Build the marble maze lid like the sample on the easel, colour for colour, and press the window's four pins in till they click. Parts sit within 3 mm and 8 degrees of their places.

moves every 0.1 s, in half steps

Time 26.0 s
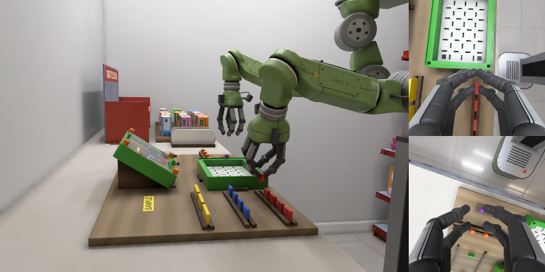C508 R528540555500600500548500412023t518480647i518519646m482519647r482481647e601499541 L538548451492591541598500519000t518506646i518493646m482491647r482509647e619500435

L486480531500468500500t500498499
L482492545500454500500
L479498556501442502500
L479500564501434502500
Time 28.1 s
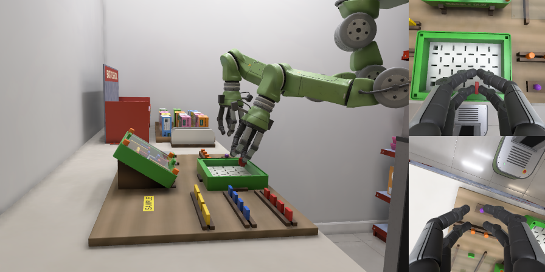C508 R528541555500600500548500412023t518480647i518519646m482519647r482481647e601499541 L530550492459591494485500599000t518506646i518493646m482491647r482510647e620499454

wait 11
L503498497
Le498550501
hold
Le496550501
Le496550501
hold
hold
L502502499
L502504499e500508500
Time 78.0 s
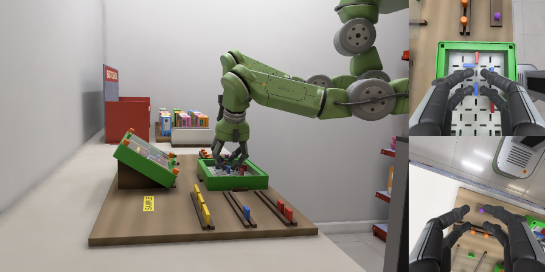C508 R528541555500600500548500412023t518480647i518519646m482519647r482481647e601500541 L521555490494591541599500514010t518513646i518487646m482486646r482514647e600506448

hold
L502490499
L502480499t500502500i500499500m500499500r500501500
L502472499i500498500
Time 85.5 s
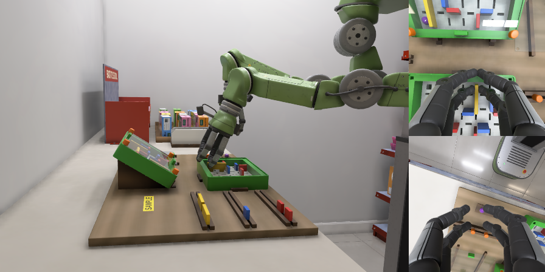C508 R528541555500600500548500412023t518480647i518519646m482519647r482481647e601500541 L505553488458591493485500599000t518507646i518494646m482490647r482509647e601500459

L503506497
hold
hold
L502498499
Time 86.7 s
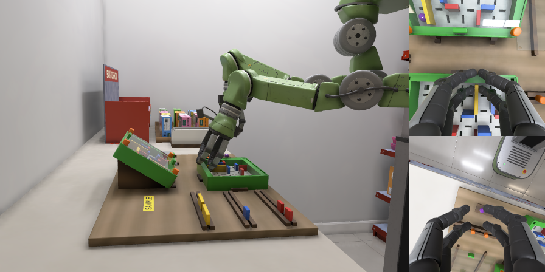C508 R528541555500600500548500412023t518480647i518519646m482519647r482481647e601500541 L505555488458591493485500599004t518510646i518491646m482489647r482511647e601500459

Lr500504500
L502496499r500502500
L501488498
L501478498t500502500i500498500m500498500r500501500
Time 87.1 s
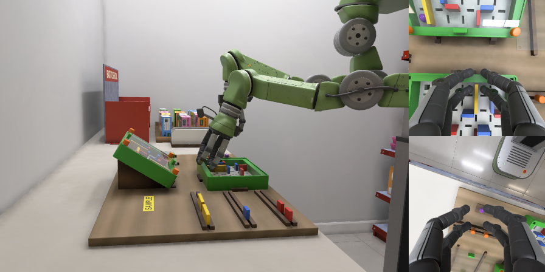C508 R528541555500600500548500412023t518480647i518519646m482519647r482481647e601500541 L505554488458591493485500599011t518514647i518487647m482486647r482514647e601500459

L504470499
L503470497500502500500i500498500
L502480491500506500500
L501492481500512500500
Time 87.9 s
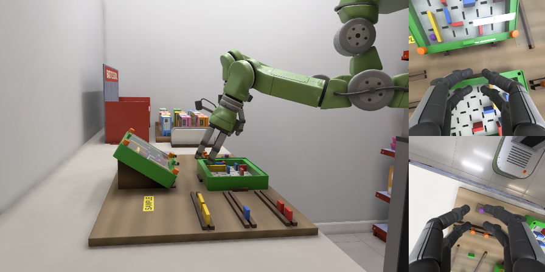C508 R528541555500600500548500412023t518480647i518519646m482519647r482481647e601500541 L504548478458591505512500599015t518516647i518485647m482484647r482515647e603501451

R503498495500494500500 L494500408500566500500
R503498491500488500500 L493500400500572500500
R501498483500478500500 L493498398500574500500
R501498477500466500500 L495498397500574500500
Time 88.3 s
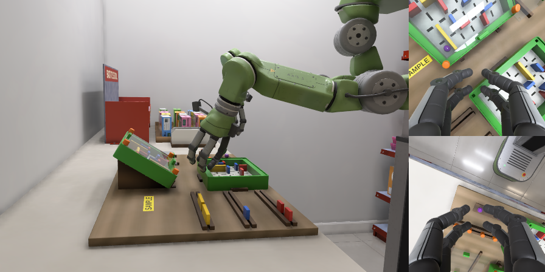C508 R528540553500600500556500417023t518480647i518519646m482519647r482481647e601500541 L502549458466591525560500580015t518516647i518485647m482484647r482515647e600501440

R504500470500454500500 L495498397500572500500
R503500462500444500500 L495498399500570500500
R503506455500436500500 L496498409498564501500
R503514453500434500500 L498498423498554501500
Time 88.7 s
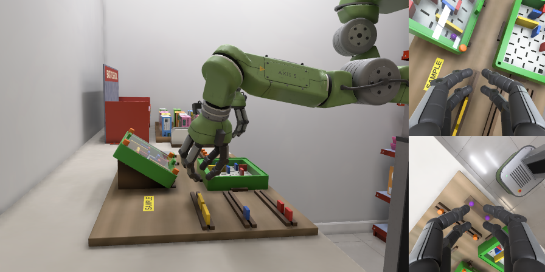C508 R528541547500600500581500441023t518480647i518519646m482519647r482481647e602500539 L501549439481590538589500545015t518516647i518485647m482484647r482515647e588495428

R502530458500440500500 L499498442500542500500
R502546464500450500500 L501502460500530500500
R503552474498464501500 L501510477498518501500
R503552482498474501500 L503516489498508501500
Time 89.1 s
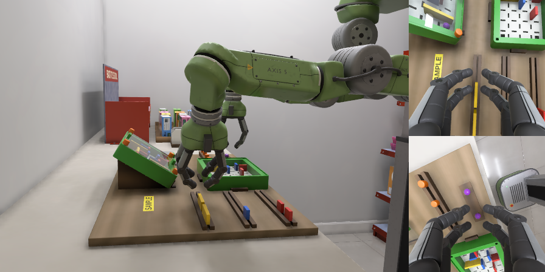C508 R528550537501600500598499482023t518480647i518519646m482519647r482481647e603504536 L501550427493590542599500516015t518516647i518485647m482484647r482515647e580490422

R502538491501486502500 L503514497
R503522495501494502500 L502510501
R502508499
L502502501
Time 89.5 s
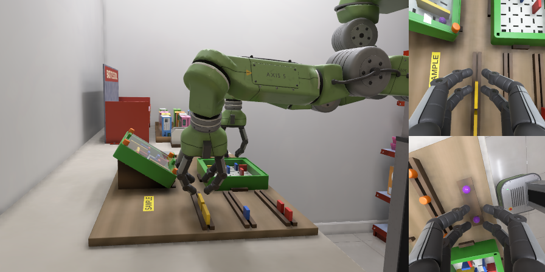C508 R528556536500600500599500489023t518480647i518519646m482519647r482481647e604508536 L501552427493591542599500515015t518516647i518485647m482484647r482515647e580491421

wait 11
L502498501
hold
hold
R502504499 L502498501
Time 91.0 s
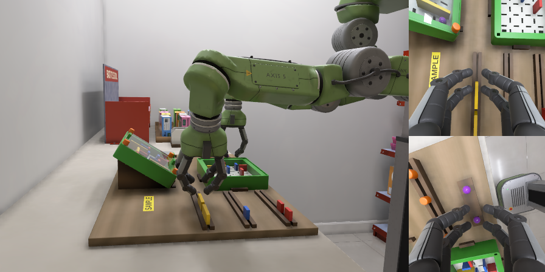C508 R528556536500600500599500489023t518480647i518519646m482519647r482481647e604508536 L501553427493591542599500516015t518516647i518485647m482484647r482515647e580491421

R502508499
R502512501
R502514501
R502512501
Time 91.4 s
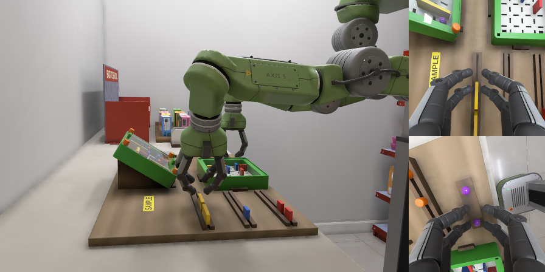C508 R528559536500600500599500489023t518480647i518519646m482519647r482481647e604509536 L501553427493591542599500516015t518516647i518485647m482484647r482515647e580491421

R502506499
R502502499
hold
hold
Rt500505500i500496500m500495500r500505500
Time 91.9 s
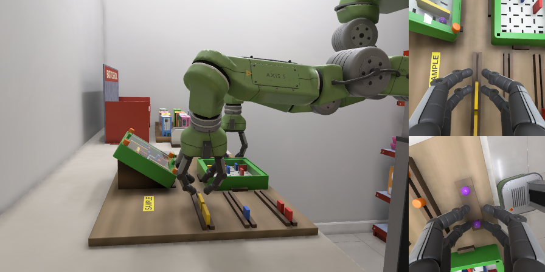C508 R528560536500600500599500489023t518480647i518519646m482519647r482481647e604510536 L501553427493591542599500516015t518516647i518485647m482484647r482515647e580491421

hold
Rt500505500i500496500m500495500r500505500
Rt500505500i500496500m500499499r500501499
Rt500505500i500496500
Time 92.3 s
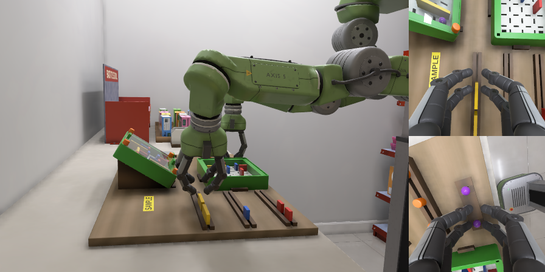C508 R528560536500600500599500489013t518486647i518515646m482518648r482482648e604510536 L501553427493591542599500516015t518516647i518485647m482484647r482515647e580491421

Rt500505500i500496500
Rt500505500i500496500
Rt500505500i500496500r500501500
Rt500505500i500496500
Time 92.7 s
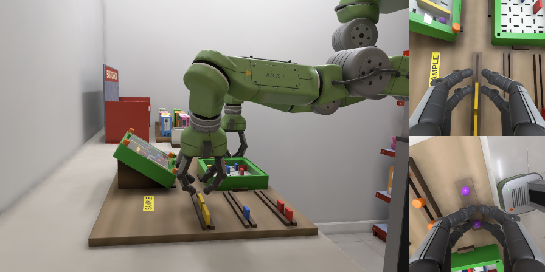C508 R528560536500600500599500489002t518493647i518511646m482518647r482482647e604510536 L501553427493591542599500516015t518516647i518485647m482484647r482515647e580491421

Ri500496500
Ri500495500
Ri500497500
Rt500504498i500495497m500494498r500507498
Rt500507497i500492496m500491497r500510497
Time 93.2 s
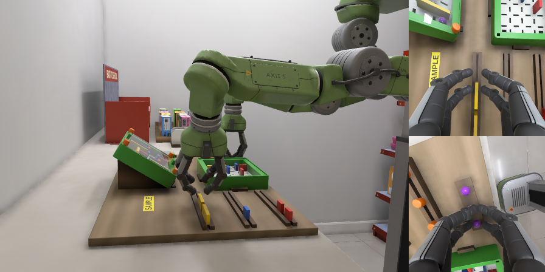C508 R528560536500600500599500489000t518495647i518508647m482515646r482485646e604510536 L501553427493591542599500516015t518516647i518485647m482484647r482515647e580491421

hold
Rt500507497i500491496m500494498r500507497
Rt500507497i500490496m500493498r500508497
Rt500508496i500488495m500491497r500509496
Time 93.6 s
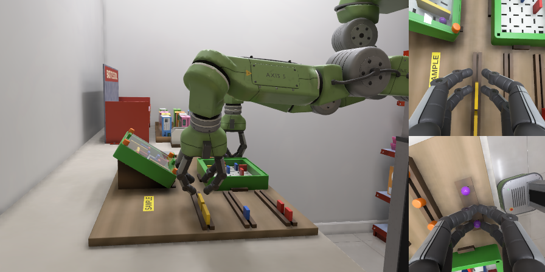C508 R528560536500600500599500489000t518496646i518508646m482513645r482487646e604510536 L501553427493591542599500516015t518516647i518485647m482484647r482515647e580491421

Rt500509496i500487494m500490496r500510496
Rm500490496r500511496
hold
R502496499t500505498i500493497m500496499r500504499
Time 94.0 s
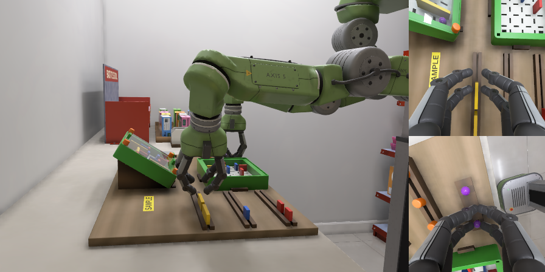C508 R528560536500600500599500489000t518497646i518508646m482513645r482487646e604510536 L501553427493591542599500516015t518516647i518485647m482484647r482515647e580491421

R502484499t500502498i500496498m500499499r500502499
R502470499r500502499
R503456491499498498500i500496498m500498499
R504450478501498496500
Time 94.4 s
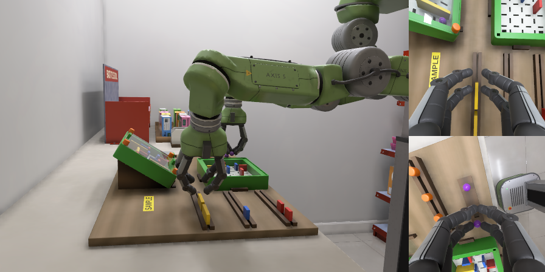C508 R528553534501600500599499490000t518495646i518508646m482514645r482486646e604507536 L501553427493591542599500516015t518516647i518485647m482484647r482515647e580491421

R505462459502496491500t500503499
R507480439500494487500t500502499
R507492419499490484500
R508498400500488479500
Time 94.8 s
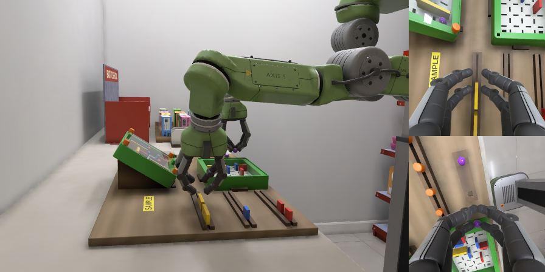C508 R529549522509600501599491494000t518495646i518508646m482514645r482487646e599501532 L501553427493591542599500516015t518516647i518485647m482484647r482515647e580491421

R510500385501488477500i500497499
R512498378501488475500e440476445
R513498373503488474500
R511498376503488476500
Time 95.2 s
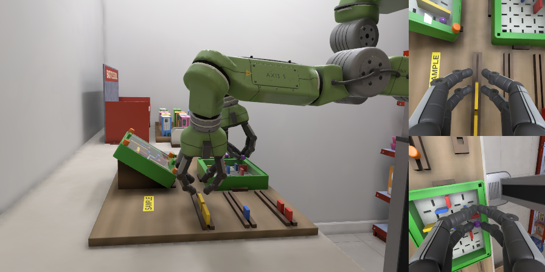C508 R532549496528596505596472503000t518495646i518508646m482514645r482487646e586495520 L501553427493591542599500516015t518516647i518485647m482484647r482515647e580492422

R510498386502488479500
R510500401501490481500
R510502422500492485500
R508506443499494490500
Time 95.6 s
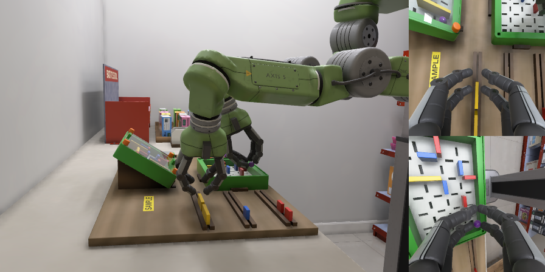C508 R534549472542590511589457510000t518495646i518508646m482514645r482487646e575488506 L501553427493591542599500516015t518516647i518485647m482484647r482515647e580492422

R504514465500496494500
R502520485
R501518496
R502512501
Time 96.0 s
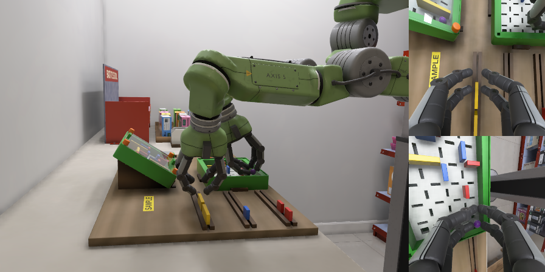C508 R534553468544589512588455511000t518495646i518508646m482514645r482487646e572490502 L501553427493591542599500516015t518516647i518485647m482484647r482515647e580492422

R503506503
hold
hold
hold
hold
hold
Rt500503499
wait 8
R503498503
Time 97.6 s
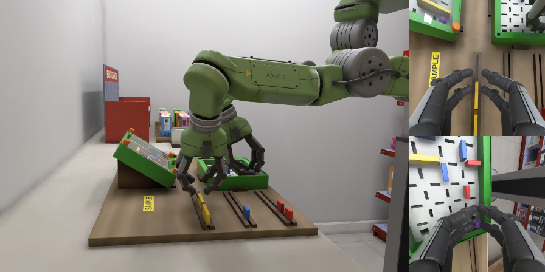C508 R534554468544589512589455511000t518495646i518508646m482514645r482487646e573492502 L501553427493591542599500516015t518516647i518485647m482484647r482515647e580492421

R504496505
hold
hold
R502500501
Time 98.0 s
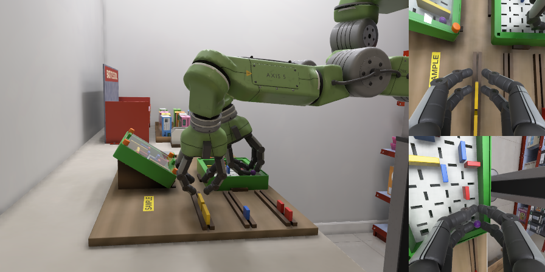C508 R534554469544589512589455511000t518495646i518508646m482514645r482487646e573491502 L501553427493591542599500516015t518516647i518485647m482484647r482515647e580492421

R501502502
R499504504
R499508504
R501510504
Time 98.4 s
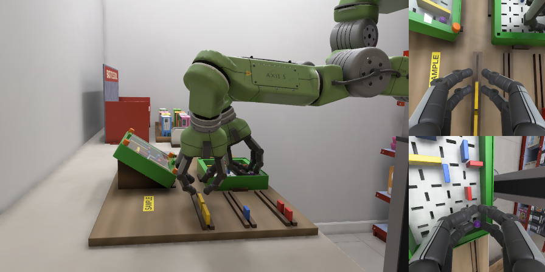C508 R534555469544589512588455511000t518495646i518508646m482514645r482487646e572492502 L501553427493591542599500516015t518516647i518485647m482484647r482515647e580492421

R503510503
R503508503
R502506501
Rt500502499
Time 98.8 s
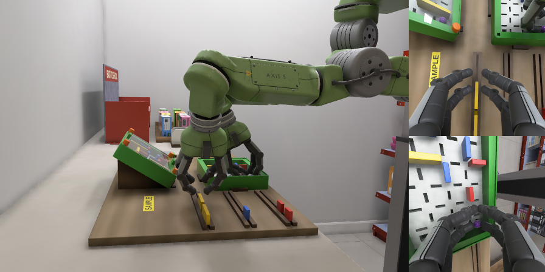C508 R534557469544589512588455511000t518495646i518508646m482514645r482487646e572494502 L501553427493591542599500516015t518516647i518485647m482484647r482515647e580492421

Rt500498499i500500499m500498500r500501500
R503498503t500492500i500505500m500500501r500499501
Rt500488500i500509500m500501501r500498501
Rt500490501i500508501m500501501
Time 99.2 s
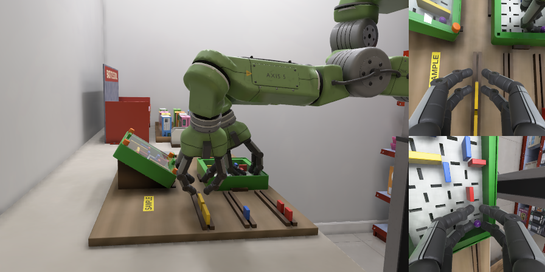C508 R534557469544589512589455511011t518486646i518514646m482515646r482486646e572494502 L501553427493591542599500516015t518516647i518485647m482484647r482515647e580492421

Rr500498501
R503496503t500499500
R503488503
R502476501t500497500i500503500m500504500r500495500
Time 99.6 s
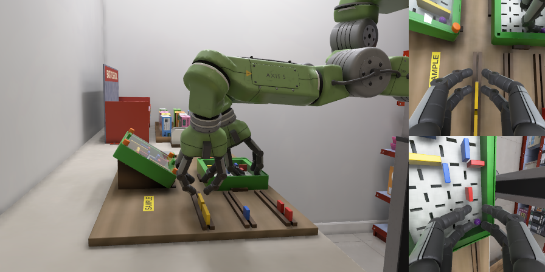C508 R534556469544589512589455511017t518484646i518517647m482516647r482484647e572493502 L501553427493591542599500516015t518516647i518485647m482484647r482515647e580492421

R502464501
R503458503
R503470512r500499500
R500486523499502502500
